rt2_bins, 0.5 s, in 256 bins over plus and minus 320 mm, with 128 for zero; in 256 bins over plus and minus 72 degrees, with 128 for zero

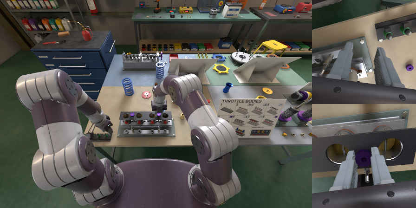R 470 -20 912, -1 0 -100, 9 -100 0, 26. L 332 292 936, 0 0 -100, 42 91 0, 38. Base. Head 0 52. Camera 17 1 1605, 61 0 -79, 0 -100 0

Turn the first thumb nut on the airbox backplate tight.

0 128 128 128 128 127 47 211 128 128 128 128 128 128 151 128 128 128 128 128
